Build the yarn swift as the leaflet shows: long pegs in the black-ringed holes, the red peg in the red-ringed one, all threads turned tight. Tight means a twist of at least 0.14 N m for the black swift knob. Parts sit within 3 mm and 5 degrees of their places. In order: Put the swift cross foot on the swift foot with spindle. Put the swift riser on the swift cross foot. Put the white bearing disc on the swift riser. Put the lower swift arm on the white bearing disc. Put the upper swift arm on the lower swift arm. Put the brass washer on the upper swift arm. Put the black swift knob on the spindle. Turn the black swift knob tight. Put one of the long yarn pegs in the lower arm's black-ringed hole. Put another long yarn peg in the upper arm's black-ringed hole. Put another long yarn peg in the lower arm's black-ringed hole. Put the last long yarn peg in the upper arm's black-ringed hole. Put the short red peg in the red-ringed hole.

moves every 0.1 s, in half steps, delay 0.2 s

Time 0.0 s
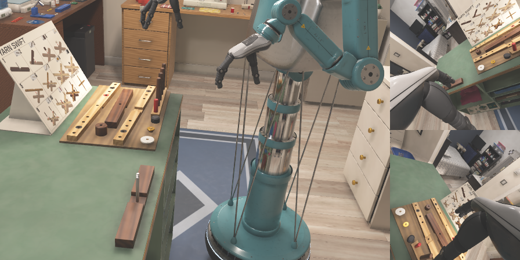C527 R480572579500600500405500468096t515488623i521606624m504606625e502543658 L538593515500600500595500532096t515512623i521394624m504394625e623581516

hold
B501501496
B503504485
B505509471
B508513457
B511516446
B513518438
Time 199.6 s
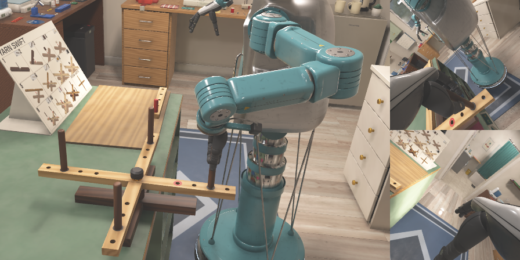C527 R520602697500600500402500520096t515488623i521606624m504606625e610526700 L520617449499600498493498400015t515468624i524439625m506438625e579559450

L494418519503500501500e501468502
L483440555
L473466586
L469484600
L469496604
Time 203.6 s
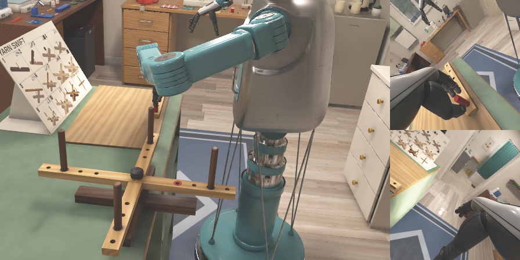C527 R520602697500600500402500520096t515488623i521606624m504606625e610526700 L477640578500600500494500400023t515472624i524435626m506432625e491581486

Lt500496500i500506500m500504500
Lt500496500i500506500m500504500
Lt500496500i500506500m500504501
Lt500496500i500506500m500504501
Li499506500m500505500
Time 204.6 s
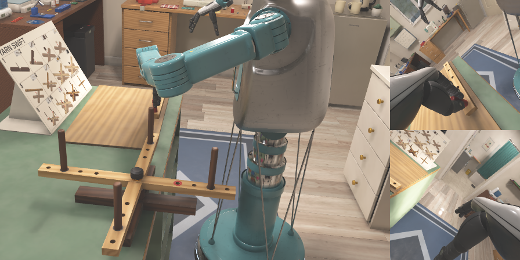C527 R520602697500600500402500520096t515488623i521606624m504606625e610526700 L477640578500600500494500400005t515465624i523451625m506439625e491581486

L502440482i501496501
L508446457
L513460428
L518472405e553468420
L519474396t500492498
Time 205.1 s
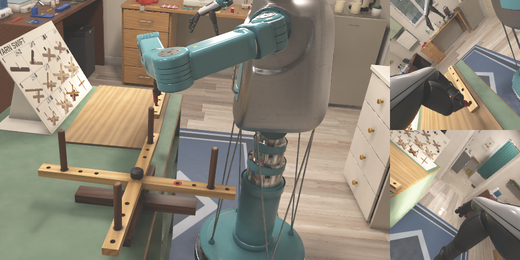C527 R520602697500600500402500520096t515488623i521606624m504606625e610526700 L478627570499600500494500400003t516464624i523452625m507439626e495575477

L519476396m499507497
L519478396t499491498
L518480394
L518480394
L518484394t499493497i500500499
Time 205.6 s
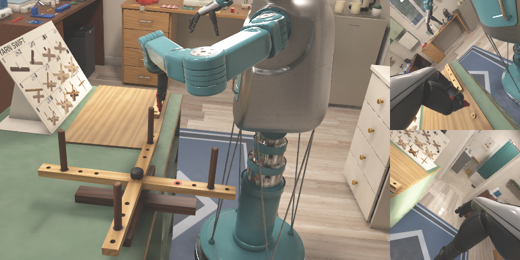C527 R520602697500600500402500520096t515488623i521606624m504606625e610526700 L483621542499600501494501400003t516463625i523452625m506439626e516567457

L518486394497500499500
L518488394
L518488394
L518490394
L518492394e571480490
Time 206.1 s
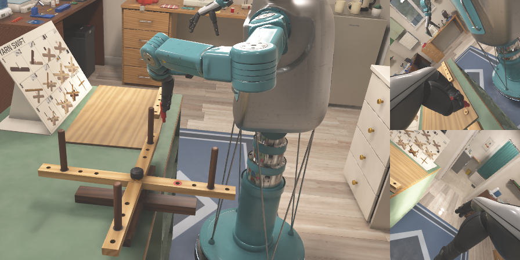C527 R520602697500600500402500520096t515488623i521606624m504606625e610526700 L489617514499600500494500400002t515464624i522454624m506440626e539558447

L518494394e568486493
L517494392e560488496
L519496392498502501500e546492499
L520498393e540490501
L518498394e530490502
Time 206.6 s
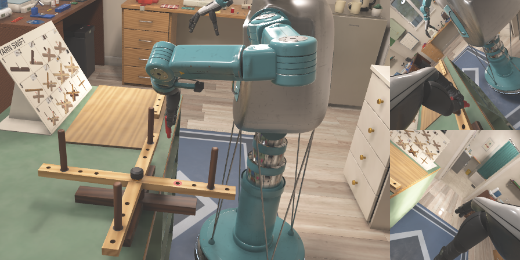C527 R520602697500600500402500520096t515488623i521606624m504606625e610526700 L494615486499600500493500400002t515464624i522454624m506440626e556554446

L518498394e520496502
L517498397
L517500403
L513502421
L508502444
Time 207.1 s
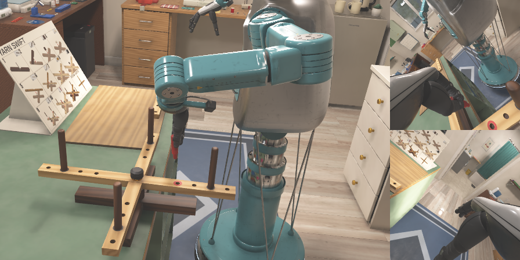C527 R520602697500600500402500520096t515488623i521606624m504606625e610526700 L499614459499600500493500400002t515464624i522454624m506440626e562553446

L505500466
hold
hold
hold
hold
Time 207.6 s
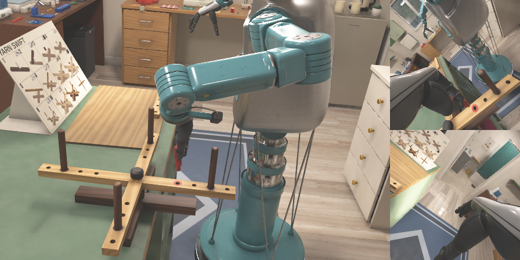C527 R520602697500600500402500520096t515488623i521606624m504606625e610526700 L501614451499600500493500400002t515464624i522454624m506440626e561553446

hold
L500512500
L500524500
L500530500
L500530500
L500526500
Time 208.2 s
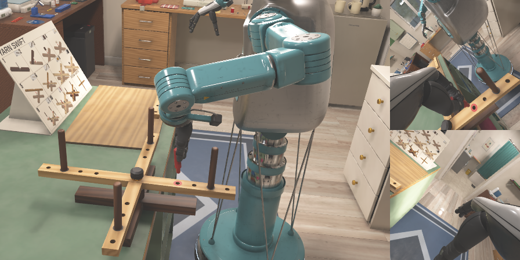C527 R520602697500600500402500520096t515488623i521606624m504606625e610526700 L501617451499600500493499400002t515464624i522454624m506440626e560553446

L500520500
L500512500
hold
hold
hold
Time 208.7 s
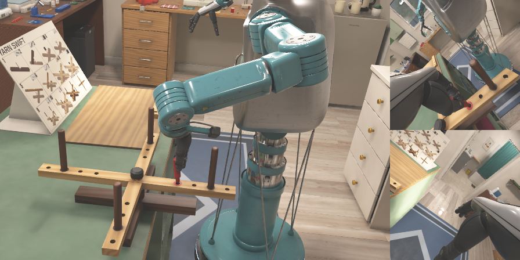C527 R520602697500600500402500520096t515488623i521606624m504606625e610526700 L501623451499600500493500400002t515464624i522454624m506440626e559554446

L500504500
L502508499
L502512499
L500514500
L500516500
L500516500
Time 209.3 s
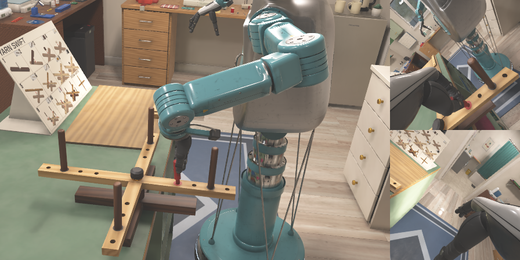C527 R520602697500600500402500520096t515488623i521606624m504606625e610526700 L501625451499600499493499400002t515464624i522454624m506440626e559554446

L500512500
hold
hold
hold
hold
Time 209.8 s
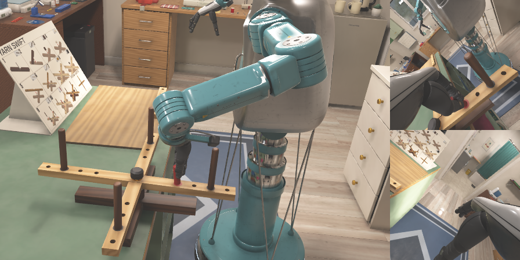C527 R520602697500600500402500520096t515488623i521606624m504606625e610526700 L501627451499600500493499400002t515464624i522454624m506440625e558554446

hold
hold
L499500496
L498500494
hold
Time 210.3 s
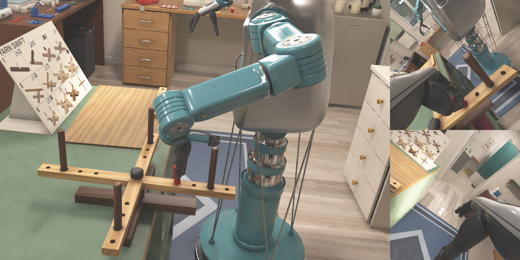C527 R520602697500600500402500520096t515488623i521606624m504606625e610526700 L501627450499600499493499400002t515464624i522454624m506440625e558554446

L499500498t498492498i501498500
hold
hold
hold
hold
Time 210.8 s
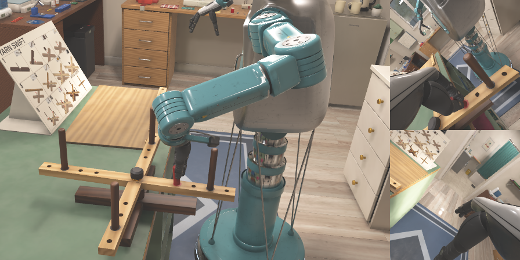C527 R520602697500600500402500520096t515488623i521606624m504606625e610526700 L501627450499600500493499400002t514465624i522455624m506440625e557555446

L499500503
L499500504
L499500504
L501502504
hold
L501500502
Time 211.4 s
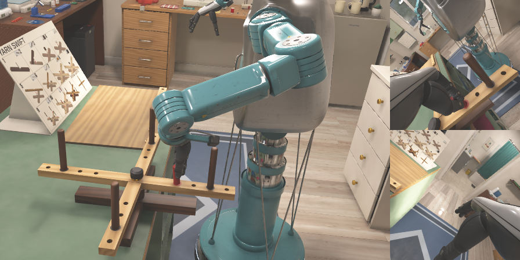C527 R520602697500600500402500520096t515488623i521606624m504606625e610526700 L501627451499600499493499400002t514464624i522455624m506440625e558554446

hold
hold
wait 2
Lt500496499i500499501m500503499
L500498500t501500500i500499500m500501500
Lt500501500i500499500m500499500
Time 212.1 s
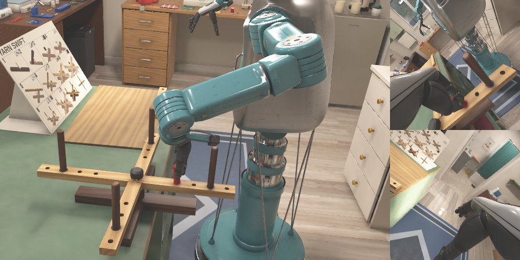C527 R520602697500600500402500520096t515488623i521606624m504606625e610526700 L501627451499600499493499400002t514464624i523455624m506440625e558554446

L500494500t500502500i500499501m500498500
L500476500t499502500i500498501m500498500
L501458502t499503500i500498501m500497500
L497436516t500507500i500488502m500492500
L495424535t501512500i501478501m500487500
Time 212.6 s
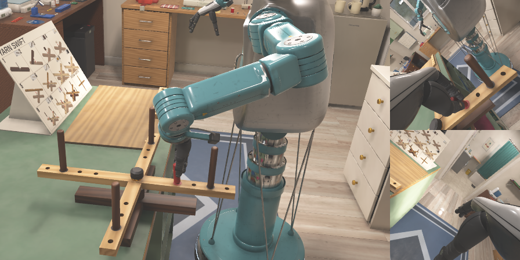C527 R520602697500600500402500520096t515488623i521606624m504606625e610526700 L501624451499600499493499400007t514467625i523452625m506437626e559553446

L491432565t501516499i501475500m500484499
L488446587t501514499i501479498m500487499
L486454598t500508500i501486499m500493500e500500500
L485458603m500499500e493506498
L486464605m500502500
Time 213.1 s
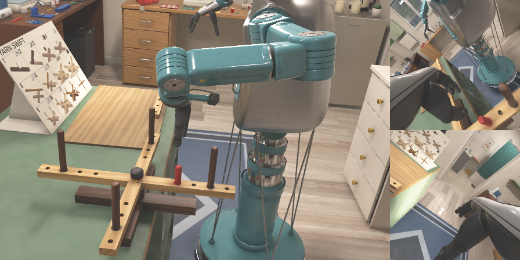C527 R520602697500600500402500520096t515488623i521606624m504606625e610526700 L499607466499600499493499400047t515484624i524425626m506419625e563551446

L486472606
L484480607
L483484610
L483488610
L485490609
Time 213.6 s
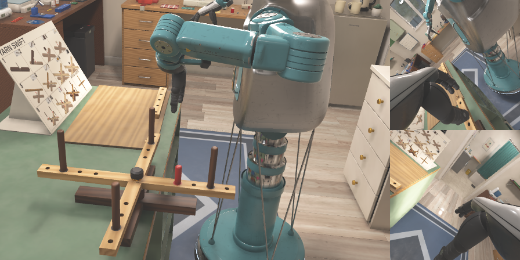C527 R520602697500600500402500520096t515488623i521606624m504606625e610526700 L495599494499600498493498400051t515486625i524421626m506420625e554553446

L485494603
L486498594
L489500572
L493500547
L497498522
